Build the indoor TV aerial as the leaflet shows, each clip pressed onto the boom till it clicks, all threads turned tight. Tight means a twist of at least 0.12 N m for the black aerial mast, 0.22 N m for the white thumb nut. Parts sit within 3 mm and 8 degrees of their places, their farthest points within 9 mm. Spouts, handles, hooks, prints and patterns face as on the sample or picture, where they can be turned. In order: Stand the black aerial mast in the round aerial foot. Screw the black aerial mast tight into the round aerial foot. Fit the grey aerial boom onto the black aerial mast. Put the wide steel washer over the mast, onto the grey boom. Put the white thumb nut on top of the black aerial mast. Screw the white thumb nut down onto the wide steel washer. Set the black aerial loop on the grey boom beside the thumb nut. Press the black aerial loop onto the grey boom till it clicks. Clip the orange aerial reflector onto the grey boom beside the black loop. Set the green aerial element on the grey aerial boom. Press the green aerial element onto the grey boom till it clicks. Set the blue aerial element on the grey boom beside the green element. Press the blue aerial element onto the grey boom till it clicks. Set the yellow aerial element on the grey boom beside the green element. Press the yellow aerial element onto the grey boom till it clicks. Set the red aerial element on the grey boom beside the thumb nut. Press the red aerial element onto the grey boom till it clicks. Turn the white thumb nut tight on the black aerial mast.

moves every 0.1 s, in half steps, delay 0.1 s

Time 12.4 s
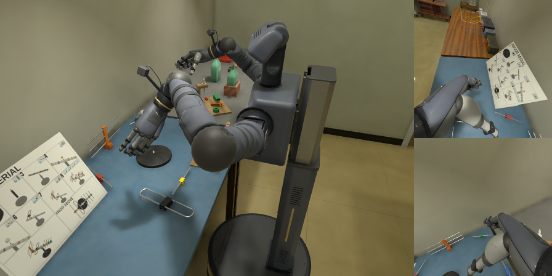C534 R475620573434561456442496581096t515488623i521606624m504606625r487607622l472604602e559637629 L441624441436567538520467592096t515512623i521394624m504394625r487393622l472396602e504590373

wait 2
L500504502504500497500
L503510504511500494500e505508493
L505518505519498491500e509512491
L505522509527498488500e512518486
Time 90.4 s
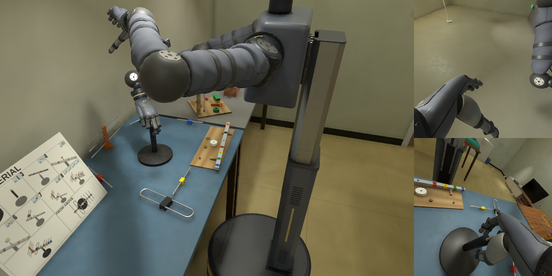C534 R443666515500600500556500417037t515521624i523572626m506573625r490541566l478539559e495600563 L425564494429561535498548412096t515512623i521394624m504394625r487393622l472396602e480554380

R498500498498494502500t500505500i500494500m500495500
Rt500504500i500494500m500494500
Rt500504500i500494500m500494500
Rt500504500i500494500m500495500
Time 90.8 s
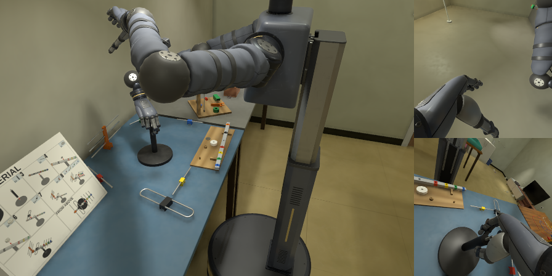C534 R442666515499600500559500419026t515526624i523566626m506568625r490541566l478539559e495600562 L425564494429561535498548412096t515512623i521394624m504394625r487393622l472396602e480554380

Rt500504500i500494500m500494500
Rt500499500i500499500m500494500
R500502500500508500500t500504499i500496499m500498499
R498504500502546500500t501514496i499493497m500495497r500500498l501500498e518510556
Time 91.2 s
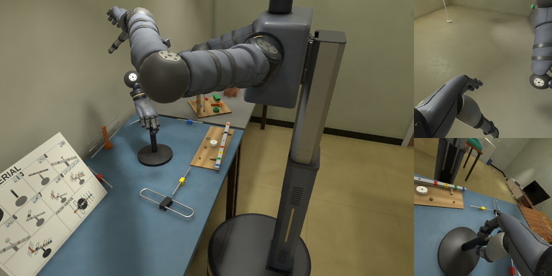C534 R442666515499600500559500419019t515527625i524561626m506562626r490541566l478539559e495600562 L425564494429561535498548412096t515512623i521394624m504394625r487393622l472396602e480554380

R498506502502586500500t502522493i498489496m499492495r500500497
R500504502500602500500t503524492i497488496m499490496l501501497
R500504502498600502500t506523492m499489495r500500497
R500504500498570502500t511522493r500500497l501500498e533504560
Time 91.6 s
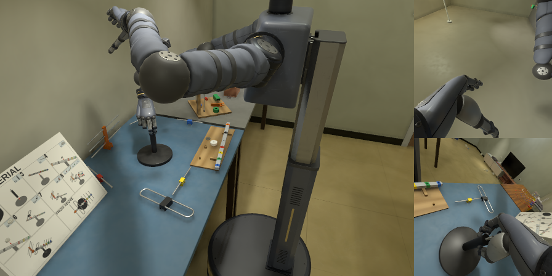C534 R442666515500600501511501401016t509530623i524559625m506563625r490541563l479539557e502603578 L425564494429561536498548412096t515512623i521394624m504394625r487393622l472396602e480554379

R500502498498532500500t515522494l500500498
Rt518522493i498493497m499487494r500500497l500500498
hold
Rt519523493i498492497r500501497l500501498
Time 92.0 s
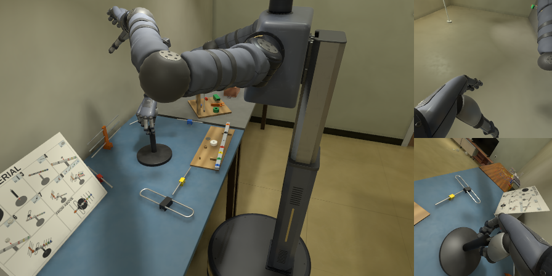C534 R442666515500600500480500402014t505530623i523557625m506563625r490541560l479540555e506604586 L425564494429561535498548412096t515512623i521394624m504394625r487393622l472396602e480554380

hold
hold
Rt518523492i498490496r499501498l500501498
hold
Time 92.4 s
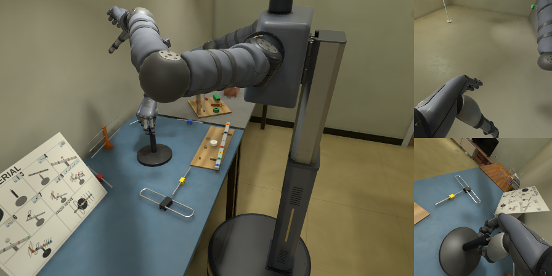C534 R442666515500600500480500402015t509530624i524558625m505563625r490541558l479541553e506604586 L425564494429561535498548412096t515512623i521394624m504394625r487393622l472396602e480554380

Rt510522492
Rt496515495i498491497m501488495r500501499
Rt490502500i500498500m501497500
Rt490498502i500500501m501500501
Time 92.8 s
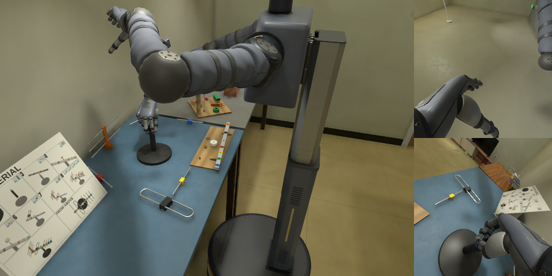C534 R442667515500600500480500402000t527543620i522552623m505556622r490542556l478542551e506604586 L425564494429561535498548412096t515512623i521394624m504394625r487393622l472396602e480554380

Rt492499501i500499500m500501501
Rt495501500i500497499m500499500
R498500500t497504499i500496499m500498500
Rt498506498i500496499m500497499
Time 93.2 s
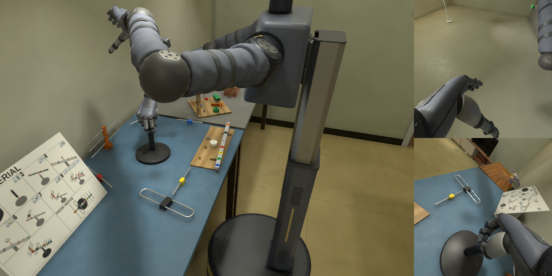C534 R442666515500600500480500402000t519540622i523553624m506555623r490543556l478542551e506604586 L425564494429561535498548412096t515512623i521394624m504394625r487393622l472396602e480554380

Rt498505499m500498500
R500500500t498504499
R503500495t498507497i499496498m500497499
R506500489t498508497i499495499
R506486489t498503498i499500499m500501499r500500502l500500501
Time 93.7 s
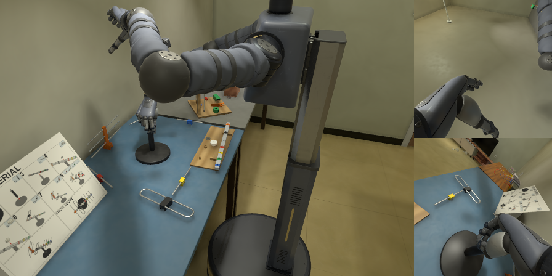C534 R443666514500600500480500402000t518541622i523552624m506553623r490543556l478542551e506604586 L425564494429561535498548412096t515512623i521394624m504394625r487393622l472396602e480554380

R505468493t497491501i501510501m500511501r500497503l500499503
R500454500t497481502i501518501m500519502r500498506l500499505
R500452502t498480503i501519501m500518503r500498508l501498507
R499454504t499484502
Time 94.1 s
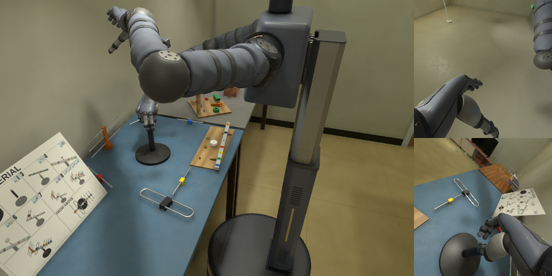C534 R443659513499600500480500402019t515531623i524564625m506566624r490540560l478540555e505601587 L425564494429561535498548412096t515512623i521394624m504394625r487393622l472396602e480554380

R497454505t500493501r500500504l501499503
R493460509t500498500m500501500r500500502l500500501
R490466514
R485474518
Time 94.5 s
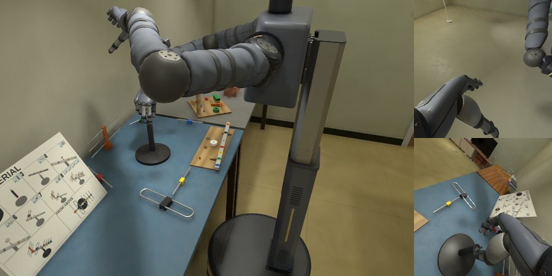C534 R442650514499600500480500402037t515520624i524573625m506573626r490540566l478539559e505597589 L425564494429561535498548412096t515512623i521394624m504394625r487393622l472396602e480554380

R483482523e497484505
R486490516
R495496507500502500500
R500500500
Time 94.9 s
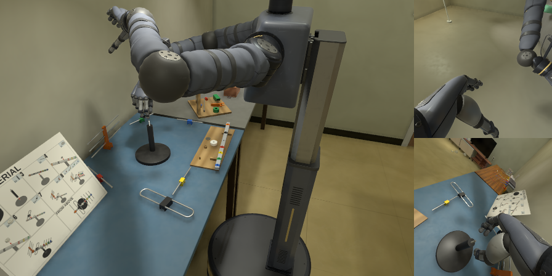C534 R439647518500600500479500402037t515521624i524573625m506573625r490540566l478539559e504594590 L425564494429561535498548412096t515512623i521394624m504394625r487393622l472396602e480554380

hold
hold
R502518498
R503540493500498500500
R501552494
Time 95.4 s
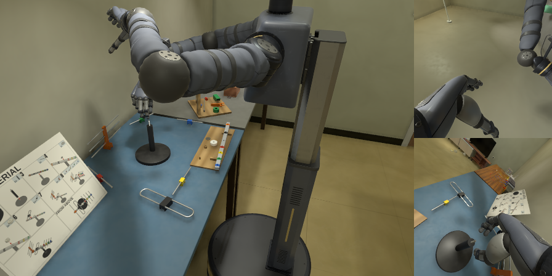C534 R439648518500600500479500402037t515521624i524573625m506573625r490540566l478539559e504595590 L425564494429561535498548412096t515512623i521394624m504394625r487393622l472396602e480554380

R499552496
R502548500
R502544500t500503500i500498500m500497500
R500536500t500505500i500495500m500495500
